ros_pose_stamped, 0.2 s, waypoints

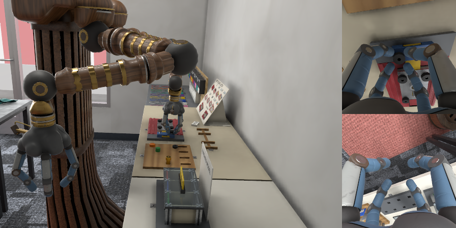R 48 -720 198, 0 0 -100, 94 34 0, 60, tips 0 -40 179, 40 0 179, 0 40 179, -40 0 179. L 441 149 60, -1 1 -100, -79 -62 0, 38, tips 0 29 179, 29 0 179, 0 -29 179, -29 0 179. Base. Camera 349 -1459 644, 5 96 -29, 100 -3 5
right_pose: {position: {x: 0.0476, y: -0.7205, z: 0.1985}, orientation: {x: 0.573, y: 0.820, z: 0.001, w: 0.000}}
right_gripper: {position: 0.0598}
right_thumb: {thumb_x: 0.0000, thumb_y: -0.0398, thumb_z: 0.1787}
right_index: {index_x: 0.0396, index_y: 0.0000, index_z: 0.1788}
right_middle: {middle_x: 0.0000, middle_y: 0.0396, middle_z: 0.1788}
right_ring: {ring_x: -0.0397, ring_y: 0.0000, ring_z: 0.1788}
left_pose: {position: {x: 0.4407, y: 0.1487, z: 0.0602}, orientation: {x: -0.899, y: 0.438, z: 0.005, w: 0.001}}
left_gripper: {position: 0.0382}
left_thumb: {thumb_x: 0.0000, thumb_y: 0.0290, thumb_z: 0.1793}
left_index: {index_x: 0.0290, index_y: 0.0003, index_z: 0.1791}
left_middle: {middle_x: 0.0002, middle_y: -0.0288, middle_z: 0.1789}
left_ring: {ring_x: -0.0288, ring_y: -0.0001, ring_z: 0.1791}
base: {forward: 0.0000, left: 0.0000, turn_left: 0.000}

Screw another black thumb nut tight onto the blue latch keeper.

right_pose: {position: {x: 0.0476, y: -0.7209, z: 0.1982}, orientation: {x: 0.573, y: 0.820, z: 0.001, w: 0.000}}
right_gripper: {position: 0.0597}
right_thumb: {thumb_x: 0.0000, thumb_y: -0.0394, thumb_z: 0.1790}
right_index: {index_x: 0.0396, index_y: 0.0000, index_z: 0.1794}
right_middle: {middle_x: 0.0000, middle_y: 0.0396, middle_z: 0.1794}
right_ring: {ring_x: -0.0396, ring_y: 0.0000, ring_z: 0.1794}
left_pose: {position: {x: 0.4403, y: 0.1483, z: 0.0600}, orientation: {x: -0.975, y: 0.220, z: 0.002, w: 0.003}}
left_gripper: {position: 0.0379}
left_thumb: {thumb_x: 0.0000, thumb_y: 0.0285, thumb_z: 0.1788}
left_index: {index_x: 0.0291, index_y: 0.0003, index_z: 0.1794}
left_middle: {middle_x: 0.0003, middle_y: -0.0286, middle_z: 0.1789}
left_ring: {ring_x: -0.0281, ring_y: -0.0004, ring_z: 0.1783}
base: {forward: -0.0001, left: 0.0000, turn_left: 0.000}
